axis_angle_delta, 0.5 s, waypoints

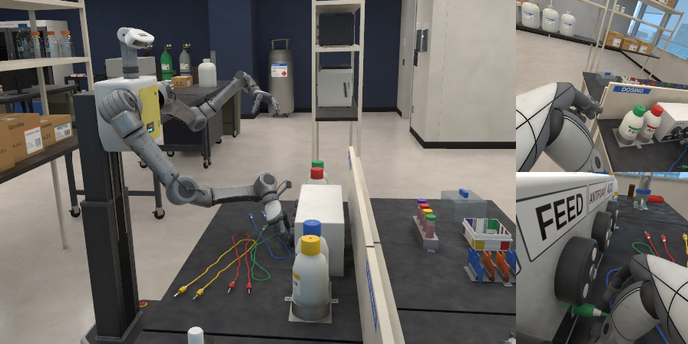R 704 -178 33, 48 -4 -87, -7 -100 0, 19, tips 16 26 122, 17 75 123, 7 47 80, -11 43 71. L 524 552 406, 0 -77 -64, -100 0 0, 104, tips 9 10 133, 25 -112 135, 7 -113 135, -11 -113 131. Base. Camera 842 -1920 772, -14 95 -27, 99 14 -3

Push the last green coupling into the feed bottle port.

right position: -6.2 1.6 5.0; rotation: -0.10 -0.28 0.96 18.1; thumb: 0.0 0.0 0.0; index: 0.0 0.1 0.0; middle: 0.0 0.0 0.0; ring: 0.0 0.0 0.0
left position: -0.1 0.0 0.0; thumb: 0.0 0.0 0.0; middle: 0.0 0.0 0.0
base: 0.0 0.0 0.0
